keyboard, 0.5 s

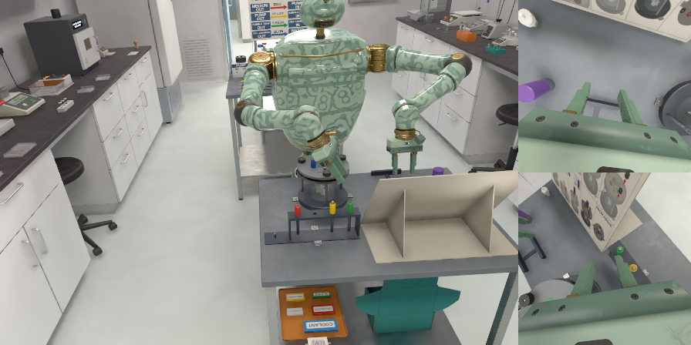R 218 626 1064, 50 84 -19, -37 1 -93, 38. L 468 712 1219, 2 98 -20, -100 1 -4, 50. Base. Camera 821, -3 49 87, 100 7 0

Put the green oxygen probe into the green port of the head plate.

R> d18 f33 s41 k1 e4 l1
